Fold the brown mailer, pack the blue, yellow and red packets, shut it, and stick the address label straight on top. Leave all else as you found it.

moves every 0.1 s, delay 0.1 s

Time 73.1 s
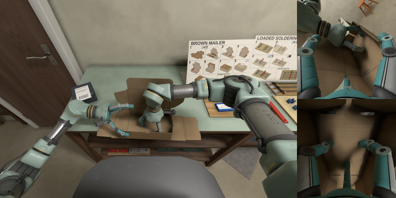C548 R508647329500600500448500415075t500455647i539522647m462525646e576572316 L479624329598518499490554417142t500588643i567461647m418454639e396619264 E500549

R502506498m497500501 L502498499t500498501i496502501
R502502498t500499500 L500499500500499500500t500499500i498501501m500501500
R502495497i498501501 Lt500500499i501500500m500501499
R502484497m497500501 Lt500501499i502499500m500500499
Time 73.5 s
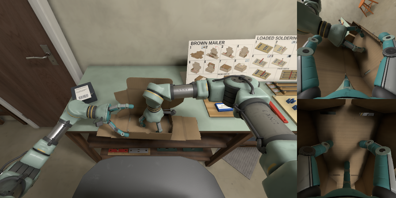C548 R508647329500600499448499415075t500454647i538522647m460525647e575572316 L479624329598517500490554416142t500589642i565463648m415453637e396619264 E500549

R503470495t500501500i498499500m500499500
R508453494m502498499 L500500499501500500500
R516446493500501502500t500502500i499498499m501499499 L500500498t500499500m502502501
R527449491500500508500t500505500i499498500m504497500 Lm502503502
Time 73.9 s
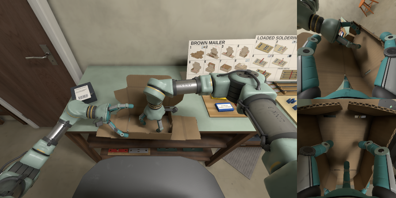C548 R509638328500600500448500415073t500455647i536522647m460524647e577567316 L479624329598517500490554416142t500591640i567462648m413451635e395619263 E500549

R539458490500500515500t500505500i497498500m504497500 Lt500498500
R552470488500500524500t500505500i497498500 L501500499t500498501m503504503
R561480487501500530500t500505500i496497500m504497500
R565489484501500534500t500505500i497498500m504498500e605523420 Lt500498501m503505503
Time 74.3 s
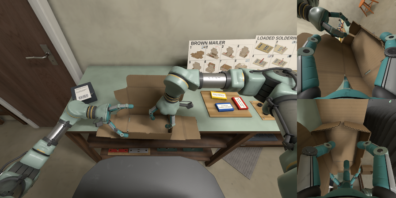C548 R521626325483599500448491415064t500460647i533519647m464521646e595562310 L479624329598517500491554417142t500591640i567462648m414451635e396619263 E500549

R565495482500501535500t500505500i496498500m504498500e594522410 Lt500497501m503505503
R563501481499505535500t500504500m504498500e580517405 Lm504506503
R561506480496509534500t500504500i497498500m504498500 Lt500497502m504506504
R558512478493516532500t500503500m504498500
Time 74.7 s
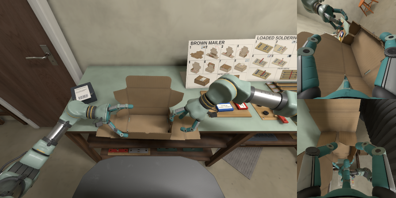C548 R539624319447585500454472416054t500466647i529517647m468518647e625569284 L479625329598518500490554417142t500590640i567462648m415453636e395619263 E500549

R555516477490520531500t500503500i497498500m504498500
R551520475488523530500m504498500
R548523474487524530500m501499500 Lt500497501
R546525473486524530500t500502500i498499500m501499500
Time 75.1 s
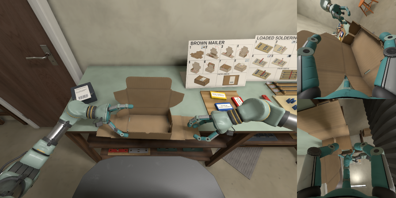C548 R555629312422563506452447430046t500469647i526515647m473516646e640571257 L479625329598518500490554417142t500590641i567462648m415453637e395619264 E500549

R544525473486524530500t500501500m501499500
R543525473486524530500t500501500
R537521477488522527500t500502500i498499500m503498500
R526514485492516519500t500501500m501500500
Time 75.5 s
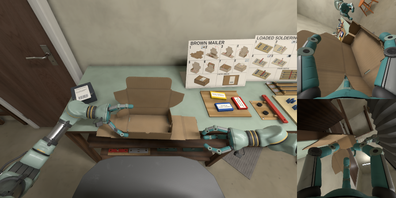C548 R568637304409537519458423452043t500471647i525514647m474515646e643571242 L479625329598518500490554417142t500590641i567462648m415453637e395619264 E500549

Rt500501500m501500500
Rt500501500i498499500m501499500
Ri499500500m501499500
Ri499499500
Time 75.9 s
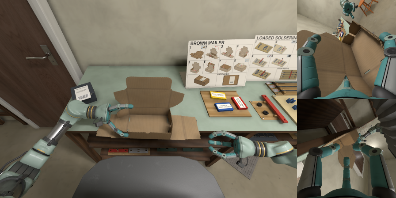C548 R573639301408527528464416461039t500472647i523513647m475514646e643573238 L479625330598518500490554417142t500590641i567462648m415453637e395619264 E500549

Ri501500500
R498505498t500501500i499499500m501500500 Lt500497501
R495523497 Lm502504501
R491541495500501500500i499500500 L500500500t500496502
R489553495t500501500i499499500m501499500 Lt500496502
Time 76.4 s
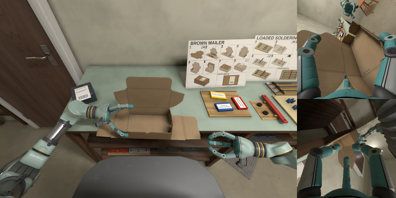C548 R573641301408527528464415461037t500473647i522513647m476514646e643575239 L479625330598518500490555417142t500589641i567462648m415454637e395619264 E500549

R488556495t500501500i499499500 Lt500495502
R487553498
R484545503500501499500t500501500i498499500 L500499500
R481531512i499500500 Lt500496502m500503502
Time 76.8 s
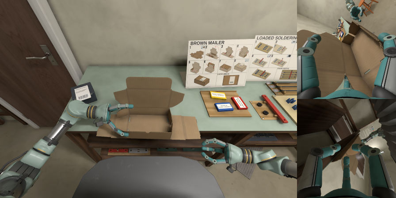C548 R569658300408526528464415461035t500474647i521512647m477513646e638588241 L479625330598518500490554417142t500588641i567462648m416454637e395619264 E500549

R478518520i499500500m501499500 L499499500t500496502
R477508526t500501500m501500500
R479504524i499499500m501500500 Lt500496502
R485501517i498499500 Lt500496502
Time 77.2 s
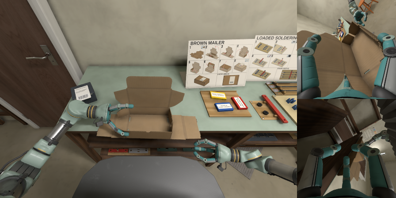C548 R563667305408527529463415461033t500475647i520512647m478513646e632597245 L479625330598518500490554417142t500587642i567462648m415453637e395619264 E500549

Rt500501500i500501500m501499500 Lm501504501
Ri499500500 L500499499
Rt500501500
Ri501500500m501499500
